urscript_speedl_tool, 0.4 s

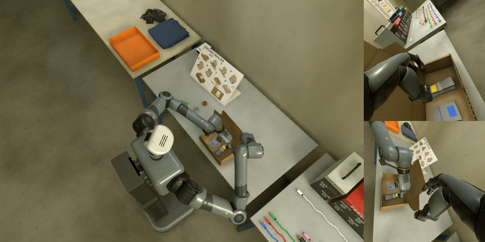R 306 1272 514, 1 100 0, 9 -1 100, 62, tips 17 7 124, 27 86 125, 6 86 125, -16 86 121. L 237 1518 625, 0 100 0, -80 0 60, 24, tips 18 -18 108, 26 -74 109, 6 -44 75, -13 -40 67. Base. Camera 2438, -3 88 47, 100 3 0

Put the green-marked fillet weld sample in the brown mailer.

speedl(in_tool([0.000, 0.000, 0.000, 0.00, 0.00, 0.00]), a=5) # right
rq_move(90) # right
set_thumb([0.000, 0.000, 0.000]) # right
set_index([0.000, 0.000, 0.000]) # right
set_middle([0.000, 0.000, 0.000]) # right
set_ring([0.000, 0.000, 0.000]) # right
speedl(in_tool([-0.008, 0.122, -0.091, 0.00, 0.00, -0.46]), a=5) # left
rq_move(162) # left
set_thumb([0.001, 0.012, 0.008]) # left
set_index([0.003, -0.011, 0.009]) # left
set_middle([0.000, 0.000, 0.000]) # left
set_ring([0.000, 0.000, 0.000]) # left
set_base([0.000, 0.000, 0.000])
